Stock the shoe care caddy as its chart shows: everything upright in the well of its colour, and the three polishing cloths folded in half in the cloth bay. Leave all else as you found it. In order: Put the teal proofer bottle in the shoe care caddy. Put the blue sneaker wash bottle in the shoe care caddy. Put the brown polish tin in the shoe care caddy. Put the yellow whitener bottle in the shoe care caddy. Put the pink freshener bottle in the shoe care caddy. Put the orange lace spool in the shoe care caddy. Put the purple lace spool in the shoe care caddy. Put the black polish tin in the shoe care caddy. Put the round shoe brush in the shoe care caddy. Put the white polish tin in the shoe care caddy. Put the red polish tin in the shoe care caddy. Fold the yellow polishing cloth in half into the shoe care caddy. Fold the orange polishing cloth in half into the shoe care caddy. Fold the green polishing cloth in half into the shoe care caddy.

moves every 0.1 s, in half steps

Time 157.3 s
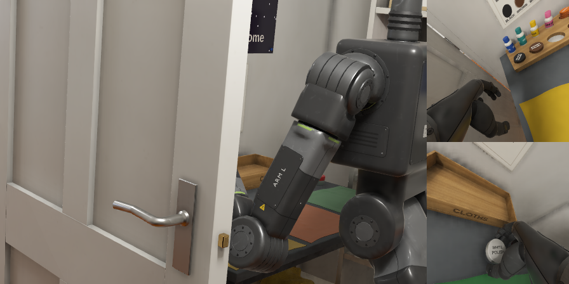C511 R581628755500600500461500592057t515510624i523584626m506582625r490540566l478539560e644603681 L480609614500600500585500447057t515489624i524417625m506417626r490460566l479461560e530607546

Rt500504500i500496500m500495500
Rt500504500i500495500m500495500
Rt500504500i500495500
Rt500504500i500495500m501499500
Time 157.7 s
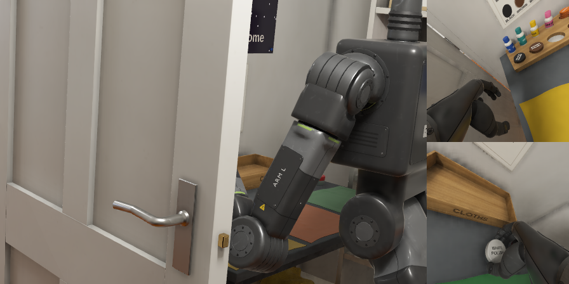C511 R581628755500600500461500592049t515514624i523578626m506578625r490540566l478539560e644603681 L480609614500600500585500447057t515489624i524417625m506417626r490460566l479461560e530607546

Rt500499500i500495500m501501500
Ri500498500
Rt500506499i500497499m500496499r500500499
Rt501515498i500495499m499493499r500500497l501500497
Rt501519497i499492498m499491498
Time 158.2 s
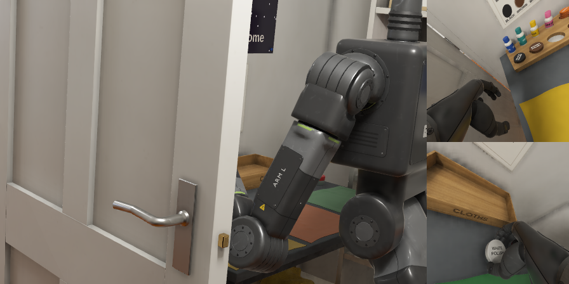C511 R581628755500600500461500592047t515515624i524576625m506578625r490540565l478539559e644603681 L480609614500600500585500447057t515489624i524417625m506417626r490460566l479461560e530607546

Ri499492499r500500497
Rt501518497i499490498m500491498r500500497l501501497
Ri499490499
Rr500500497
Ri499491499r500500497l500500498
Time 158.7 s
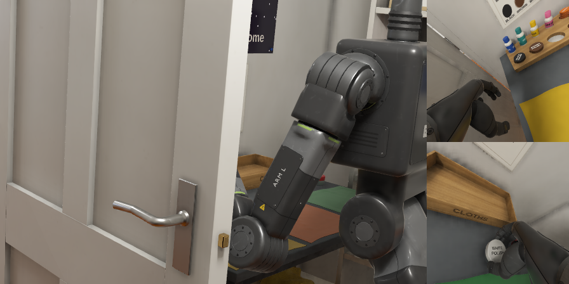C511 R581628755500600500461500592046t515515624i524576625m506577625r490540560l479540554e644603681 L480609614500600500585500447057t515489624i524417625m506417626r490460566l479461560e530607546

hold
hold
R498492500r500501498l500501498
R498484500
R498474500
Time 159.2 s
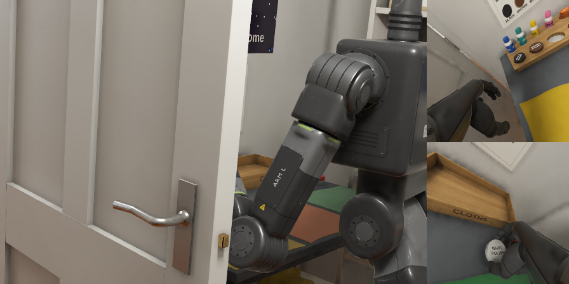C511 R580627755500600500461500592046t515515624i524576625m506577625r490541557l479541552e644603682 L480609614500600500585500447057t515489624i524417625m506417626r490460566l479461560e530607546

R500466500
R500454500r499502499l500501499
R499446498
R492440492500498500500
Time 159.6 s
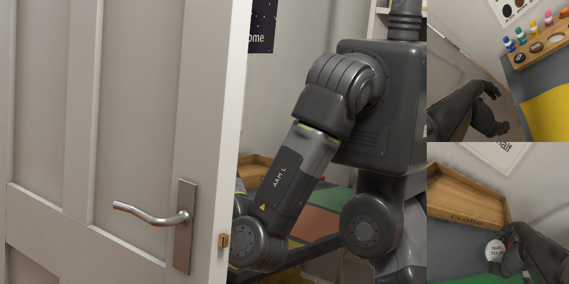C511 R581619755500600500461500592046t515515624i524576625m506577625r490542556l478542551e643602684 L480609614500600500585500447057t515489624i524417625m506417626r490460566l479461560e530607546

R481440483500494500500
R462456469500486500500
R447476455500478500500
R435492444498474501500
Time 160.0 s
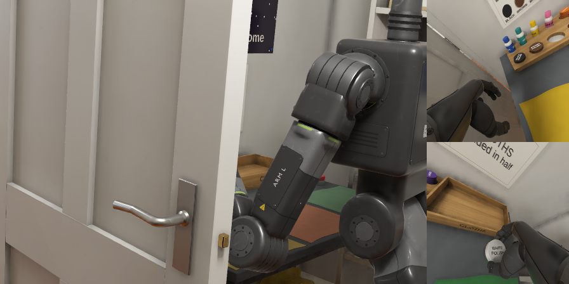C511 R574611750500600500453500588046t515515624i524576625m506577625r490542556l478542551e640600688 L480609614500600500585500447057t515489624i524417625m506417626r490460566l479461560e530607546

R434496441498474501500
R434498441498474501500
R436500442500474500500
R433498443500474502500
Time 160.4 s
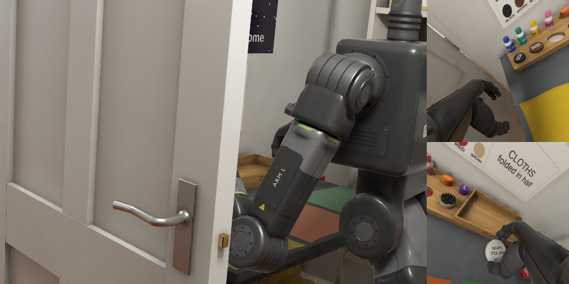C511 R562610739500600499439501579046t515515624i524576625m506577625r490542556l478542551e635601687 L480609614500600500585500447057t515489624i524417625m506417626r490460566l479461560e530607546

R435500444500474502500
R433498443498474501500
R436500442498476500500
R435498444498474500500
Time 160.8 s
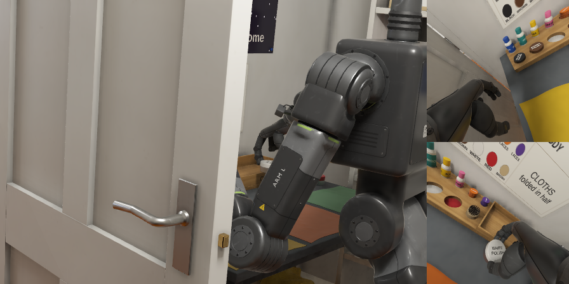C511 R549611728500600498426501567046t515515624i524576625m506577625r490542556l478542551e629602687 L479609614500600500585500447057t515489624i524417625m506417626r490460566l479461560e530607546

R435500444500474502500
R433498445500474502500
R430500447500476502500
R429498451498476501500t500517497r500501500
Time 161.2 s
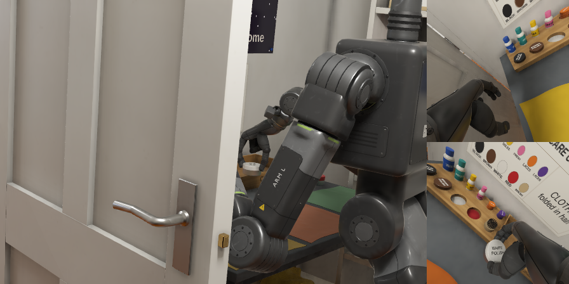C511 R536611718500600498416501554046t515515624i524576625m506577625r490542556l478542551e621602686 L479609614500600500585500447057t515489624i524417625m506417626r490460566l479461560e530607546

R427498452498478501500
R428498457
R426498458500494500500
R423496461
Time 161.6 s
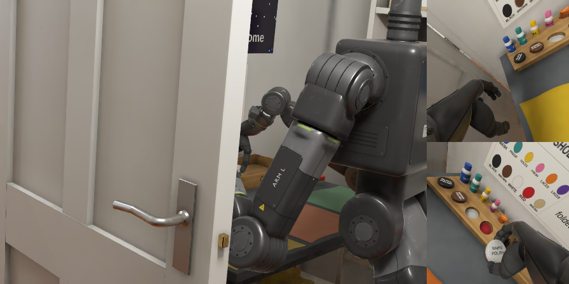C511 R522611709500600497411501545046t514515624i524575625m506577625r490543556l478542551e609601685 L479609614500600500585500447057t515489624i524417625m506417626r490460566l479461560e530607546

R420494463
R421496467e442478501
R421496469e448468519
R422496472e452460530
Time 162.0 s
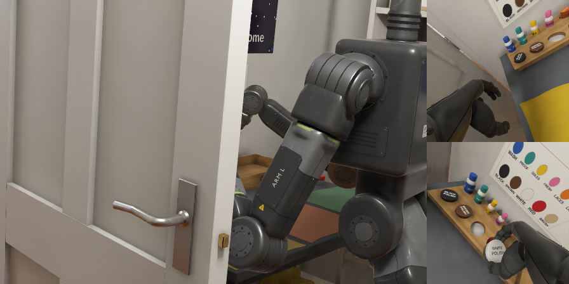C511 R506611703500600497410502545046t514515624i524575625m506577625r490543556l478542551e597597685 L479609614500600500585500447057t515489624i524417625m506417626r490460566l479461560e530607546

R422496472e450454527
R426498473e451454524
R434504474e455462510
R449518480e466480494
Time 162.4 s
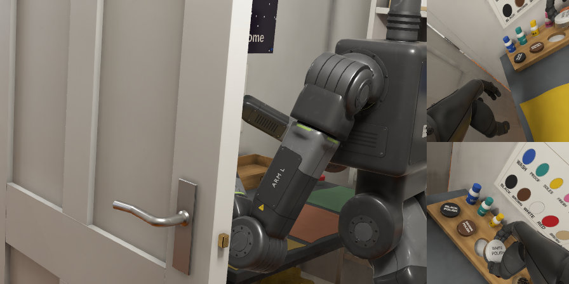C511 R491611698500600497410502545046t514515624i524575625m506577625r490543556l478542551e587588690 L479609614500600500585500447057t515489624i524417625m506417626r490460566l479461560e530608546

R466530486
R485536494
R496534499
R502526500
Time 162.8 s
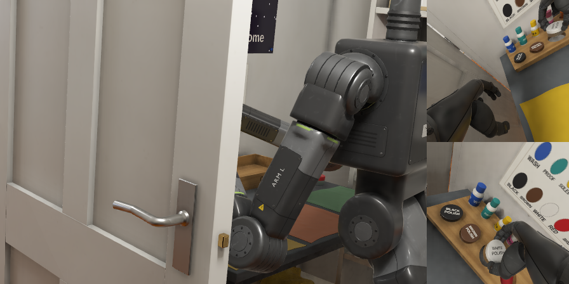C511 R486618696500600497411502545046t514515624i524575625m506577625r490543556l478542551e585588687 L479609614500600500585500447057t515489624i524417625m506417626r490460566l479461560e530607546

R502518499
hold
hold
Rt502517497m501491498
hold
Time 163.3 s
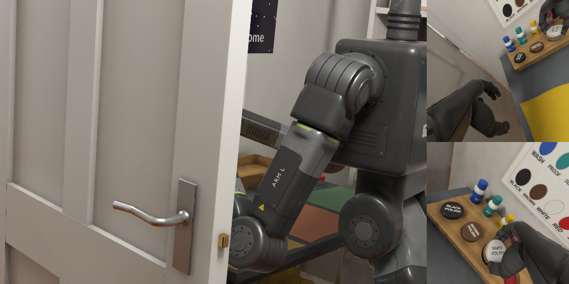C511 R486620696500600497410501545046t514515624i524575625m507577625r490543556l478542551e585589686 L479609614500600500585500447057t515489624i524417625m506417626r490460566l479461560e530607546

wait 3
R504498501
R506498501
hold
hold
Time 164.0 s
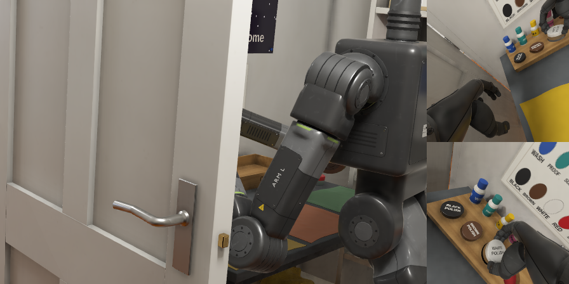C511 R487620696500600497411501545046t515515624i524575625m507577625r490543556l478542551e586589687 L479609614500600500585500447057t515489624i524417625m506417626r490460566l479461560e530607546

hold
R502500499501500502500
R502502499
R502504500
R502502500500500502500
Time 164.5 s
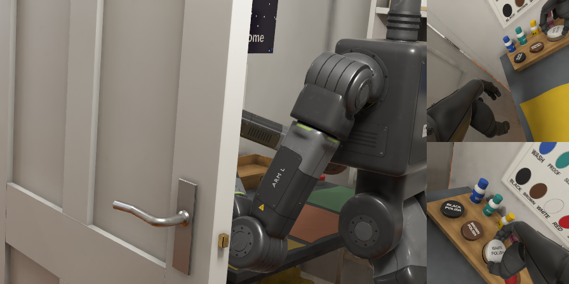C511 R487621696499600497411500545046t515515624i524575625m507577625r490543556l478542551e586590686 L479609614500600500585500447057t515489624i524417625m506417626r490460566l479461560e530607546

R502504500
R502506500
R502506500
R502508499
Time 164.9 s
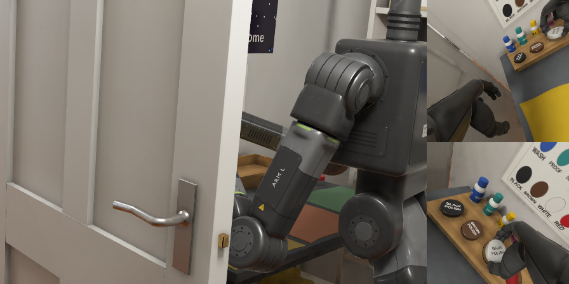C511 R487623696498600497411500545046t515515624i524575625m507577625r490543556l478542551e587590686 L479609614500600500585500447057t515489624i524417625m506417626r490460566l479461560e530607546

R502508499t503518498
R502508500
R502504500
hold
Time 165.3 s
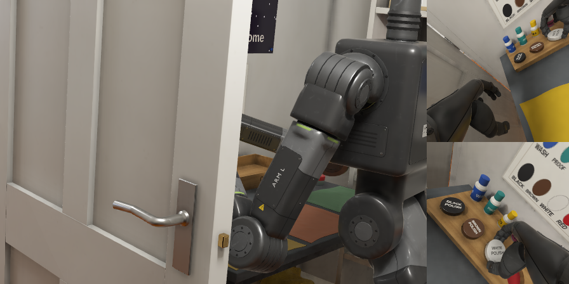C511 R487624696498600497411500545046t516515625i524575625m507577625r490543556l478542551e587591686 L479609614500600500585500447057t515489624i524417625m506417626r490460566l479461560e530607546

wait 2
Rt500509499i499495499m500496499
Rt499500500i500499500m500499500
Rt500499500i500501500m500501500
Rt500499500i500502500m500502500
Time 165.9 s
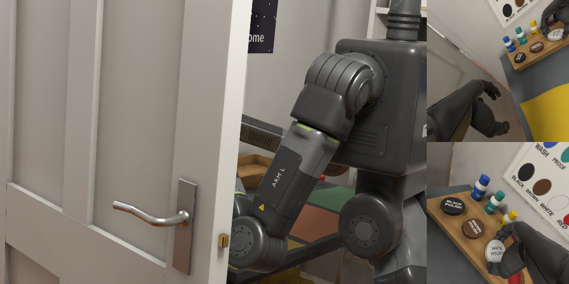C511 R487624696498600497411500545048t516513625i524576625m507578625r490543556l478542551e587591686 L479609614500600500585500447057t515489624i524417625m506417626r490460566l479461560e530607546

Rt501499500i500503500m500503500
Rt500498500i500503500m500503500
Rt500493500i500509500m500508500r500498503l500498503
Rm500506500r500499503l500499503
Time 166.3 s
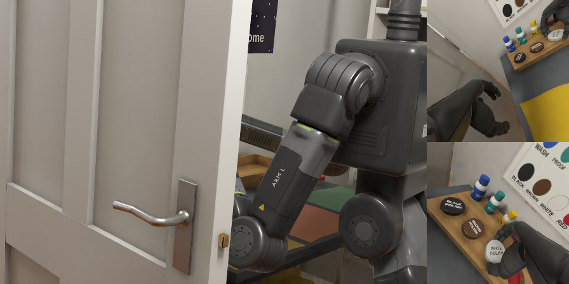C511 R487624696498600497411500545055t516511625i524580626m507582625r490543557l478542551e587591686 L479609614500600500585500447057t515489624i524417625m506417626r490460566l479461560e530607546

Rt499496500m499505500r500498507l501498506
Rr500500504l500500504
hold
Rr500500502l500500502
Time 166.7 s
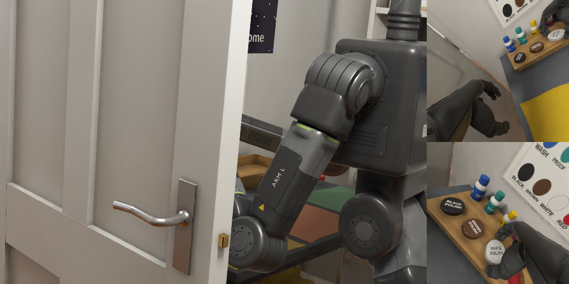C511 R487624696498600497411500545065t515507625i524586625m506587625r490541563l478540557e587591686 L479609614500600500585500447057t515489624i524417625m506417626r490460566l479461560e530607546

Rr500500502
hold
Rr500500502l501500501
Rt500497500i500504500m500504500
R502490499t500496500r500499501
R502480499r500499501l500499501
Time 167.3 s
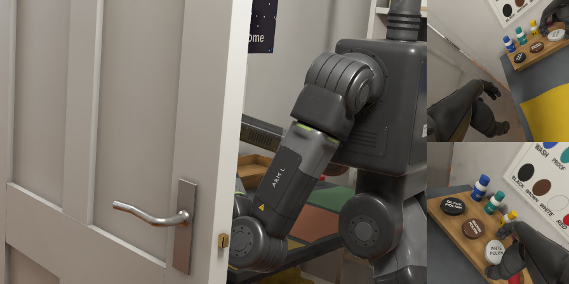C511 R487624696498600497410500545071t515504625i524590625m506590625r490541565l479540559e587591686 L479609614500600500585500447057t515489624i524417625m506417626r490460566l479461560e530607546

R500464500
R501454502
R511442507500502500500
R523440516500506500500e507482530
